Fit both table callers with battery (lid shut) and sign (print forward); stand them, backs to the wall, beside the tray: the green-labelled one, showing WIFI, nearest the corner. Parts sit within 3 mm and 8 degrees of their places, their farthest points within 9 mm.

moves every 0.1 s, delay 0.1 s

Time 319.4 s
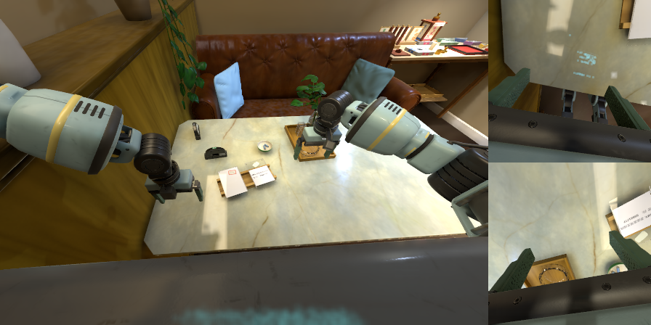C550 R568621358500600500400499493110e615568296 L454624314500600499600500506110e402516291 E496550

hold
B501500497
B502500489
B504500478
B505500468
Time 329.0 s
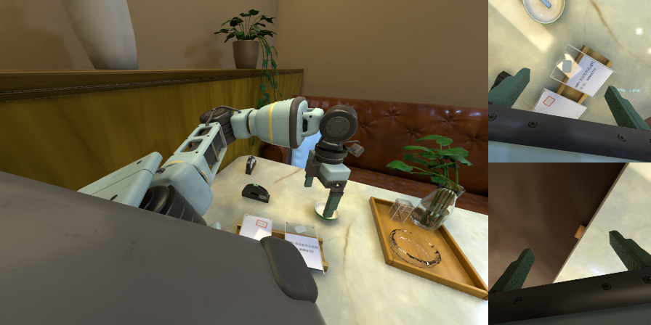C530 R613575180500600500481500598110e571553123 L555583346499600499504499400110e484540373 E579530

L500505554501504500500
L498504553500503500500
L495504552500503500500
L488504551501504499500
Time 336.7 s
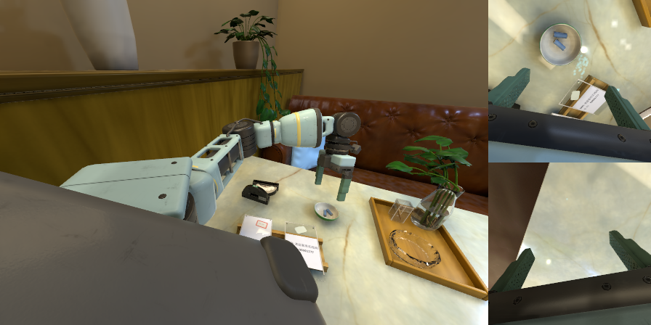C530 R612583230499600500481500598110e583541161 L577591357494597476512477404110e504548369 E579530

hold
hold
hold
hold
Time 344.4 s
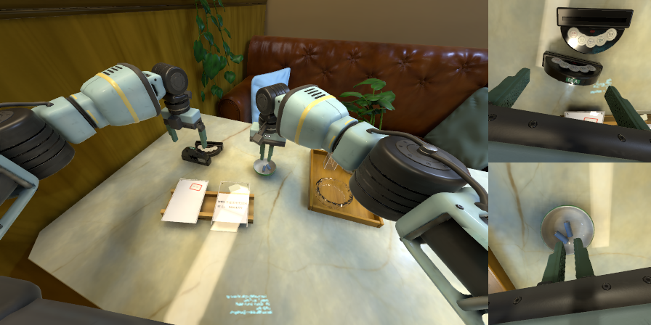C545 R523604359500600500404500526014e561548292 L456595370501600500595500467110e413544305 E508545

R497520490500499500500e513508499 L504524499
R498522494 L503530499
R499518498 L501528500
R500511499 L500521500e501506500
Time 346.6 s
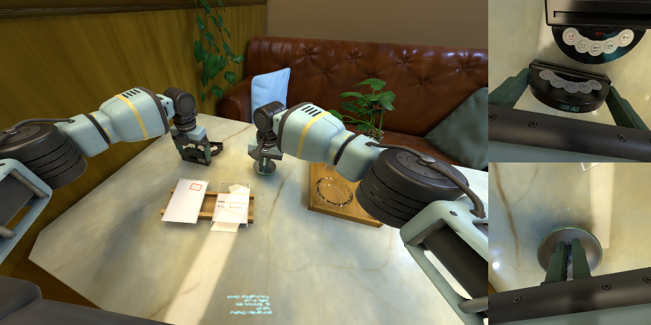C545 R521613355500600500403500524009e565552291 L457609369501600499595499469107e413549305 E508545

R499472498502491501500 L501461483497494496500
R498474496502488502500 L503465482497493496500
R498481494503486502500 L505477483496493496500
R497489491503484502500 L508489486496493495500
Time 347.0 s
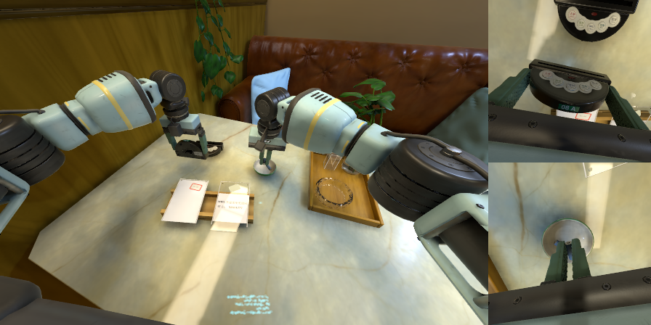C545 R521602354497600503401497510009e571548292 L458595362506600496597493478107e407545303 E508545

R497492489504482502500 L510496488496492495500
R497494489504482502500e520496497 L510500488496492496500
R496494488504482501500 L511499488496493496500e496499498
R496494488504482501500 L510499488496493496500
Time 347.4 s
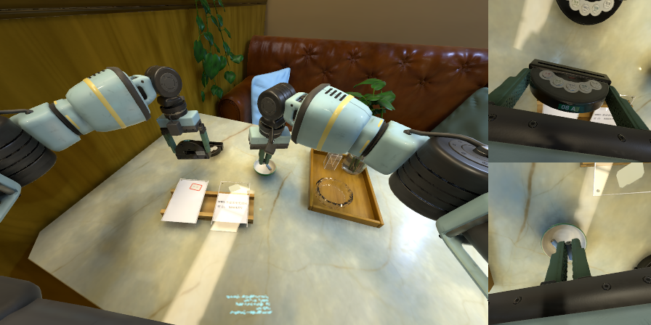C545 R520599350493599508402495484009e579546290 L462593356513599491598486490107e405546302 E508545

R496494488505482501500 L510499489495493496500
R497495488505482501500 L510500488495493496500
R496494488505482501500 L511500488495493496500
R496494488505482501500 L510499488495493496500
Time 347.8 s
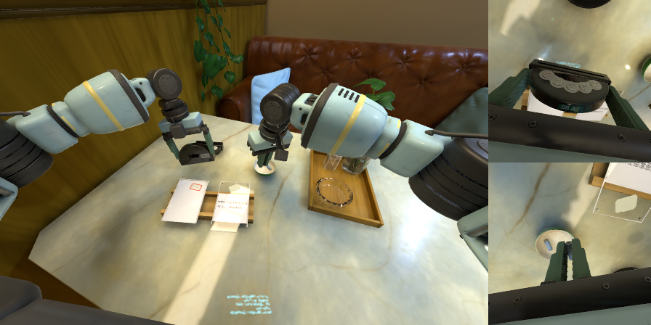C545 R518596344489599513410496457009e585546289 L466593351520597486598480502107e403547301 E508545

R496494489505482500500 L510499488495493496500
R496494489506482500500 L510499489495493496500
R496494488506482500500 L511500489495493496500
R497494488506483499500e510495497 L511499488495493497500
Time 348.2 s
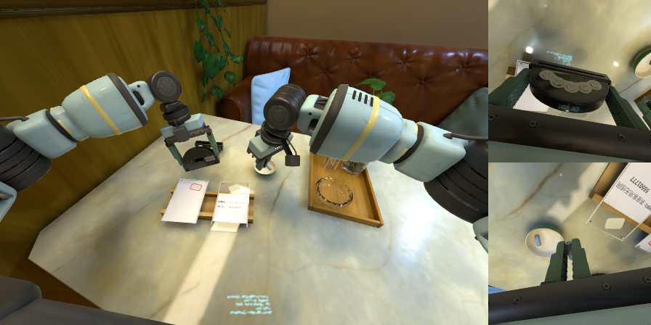C545 R516594339484597518425500434009e590546287 L471593346528594481596475514107e402549301 E508545

R497494488506483499500e509494497 L510499488495493497500
R496493488506482499500 L510499488495493496500
R496493489507482499500 L510499488494493496500
R496494489507483499500 L510499488494494497500
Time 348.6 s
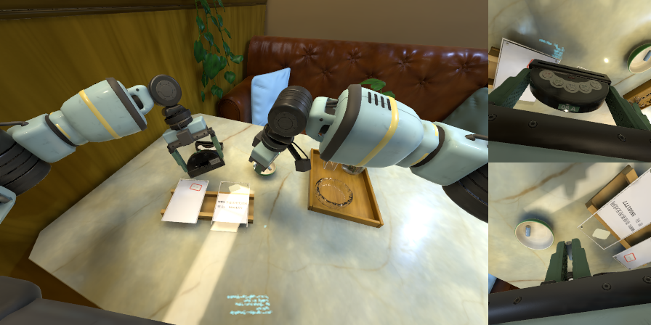C545 R515591334480595522445508417009e595544286 L475593341534591478592472526107e401551300 E508545

R496494488507483499500 L510499489494494497500
R496494488507483498500 L510499488494493497500
R496494488508483498500 L510499488494493497500
R496493488508483498500 L510499488494494497500
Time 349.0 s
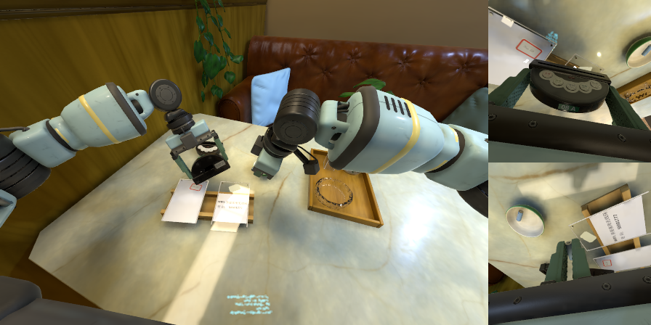C545 R513588329476593527468519407009e598544285 L480592336541587473588471538107e400552299 E508545

R497493488508483497500 L510499488494494497500
R496494489508484497500e507494497 L511499488494494497500
R496494488508484497500e506493497 L511499489494494497500e498501499
R497494488508484497500e505493497 L510499489493494498500
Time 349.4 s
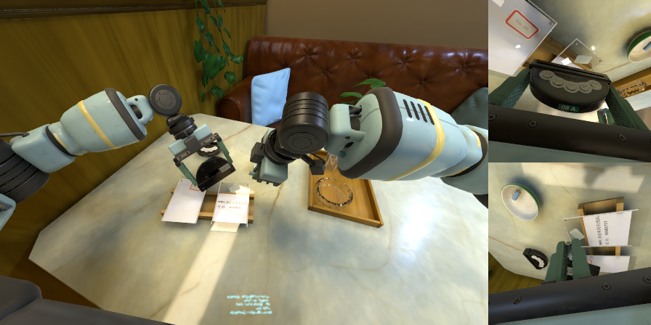C545 R511585324472590532492531405009e601541283 L484592330547583470583471548107e399554298 E508545

R496493489509484497500e505494497 L510498489493494498500
R496494488509484496500e506496497 L510499488493494497500
R496494488509484496500 L510499488493494497500
R496493488509484496500 L509499488493494498500
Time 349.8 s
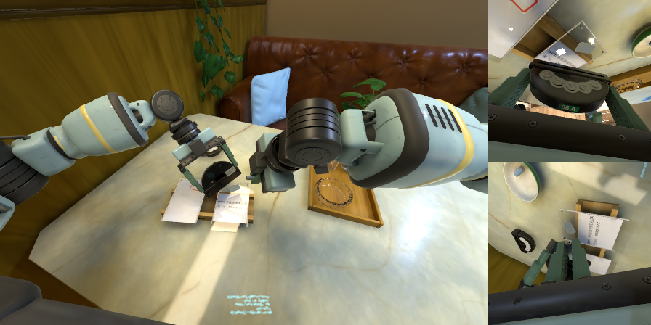C545 R510583319468587537517544412009e603540282 L489592326553578466577474558107e398555298 E508545

R496493488509484496500 L510498488493495498500
R497493488510484496500 L510498489493495498500
R497494488510485496500 L510499488492495497500
R496494489510485495500 L510499488492494497500
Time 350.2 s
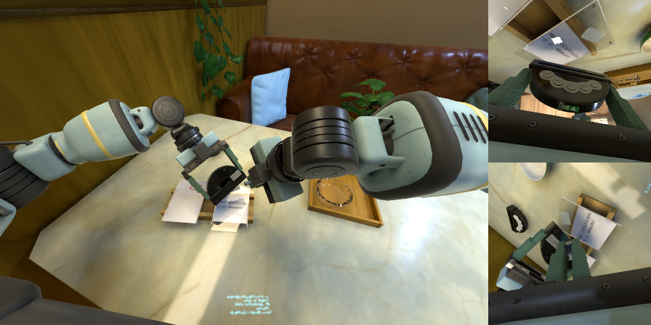C545 R508580314464584541539554425009e605538281 L493591320557573462571479567107e398558297 E508545

R496494489510485495500 L510499489493494498500
R496495489510486495500 L510499489493495498500
R495497491509487495500 L509499490493496498500
R492504498508489496500 L506498493495497499500
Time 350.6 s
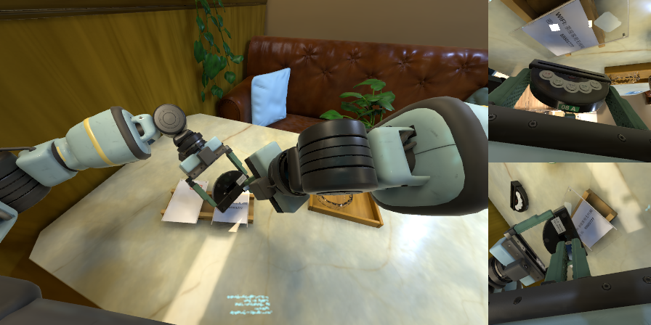C545 R507578309460580546558560445009e605536280 L497591316563566460565484575107e397560296 E508545

R490511505506491497500 L503499495497498499500
R491514507504495498500 L502500498
R493511507502498499500
R496506504
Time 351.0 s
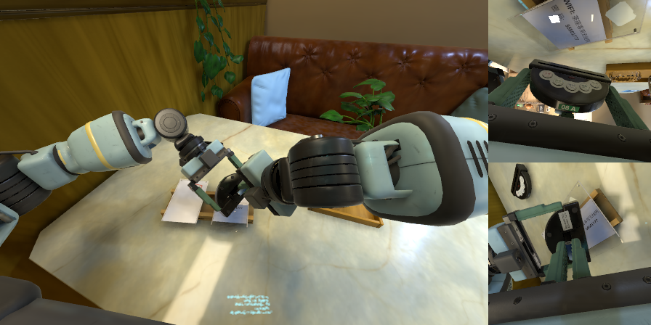C545 R503582311459578547566562456009e603539282 L499590314565564459562486577107e397560296 E508545

hold
R500500500500500500500
hold
hold
R498502502500499499500
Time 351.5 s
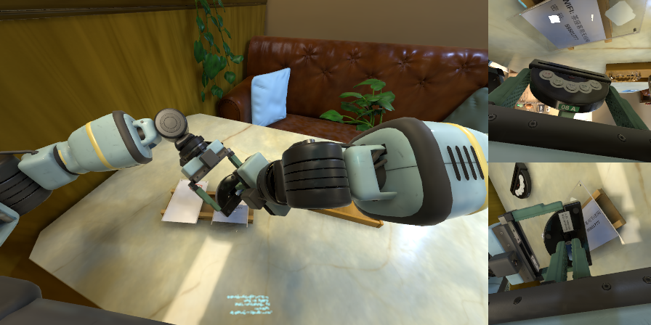C545 R502583311458578547566562457009e602539282 L499591314565564459563486577107e397560296 E508545

R495504504
R494506506499499499500e491499504
R494507506e493499503
R495505504500500499500
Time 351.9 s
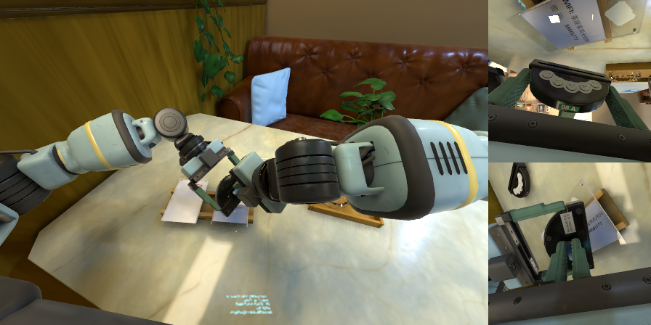C545 R500585313459579546567560457009e600539284 L499590314565564458563487577107e397560296 E508545

R497502502
R499503501500500500500
hold
hold
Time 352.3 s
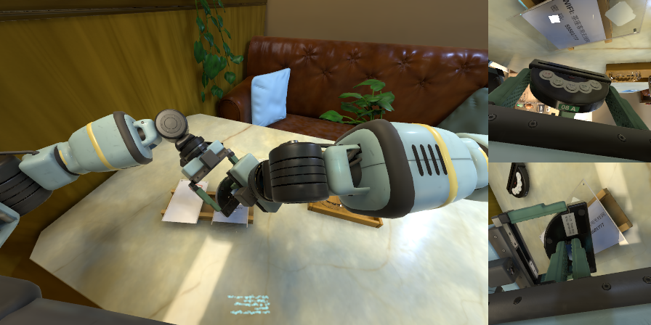C545 R499586314459579546567560457009e599540284 L499591314565564459563486577107e397560296 E508545

hold
R500500500500500500510
R500500500500500500505
hold
hold
